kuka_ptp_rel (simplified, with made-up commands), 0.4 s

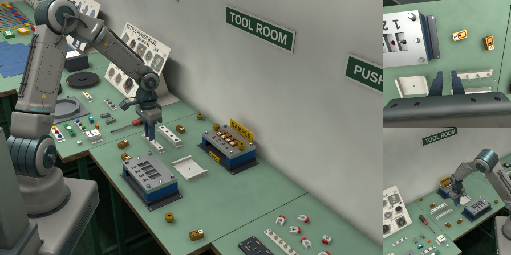R joints 3 30 -34 117 26 41 -8, 436 -225 106, 0 1 -100, 72 69 0, 18. Torso joints 511. Base. Camera -789 -606 943, 83 15 -53, 18 -98 0

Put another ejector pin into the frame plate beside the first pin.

PTP_REL {A1 -0.46, A2 7.82, A3 2.64, A4 -11.37, A5 1.61, A6 3.80, A7 4.95}
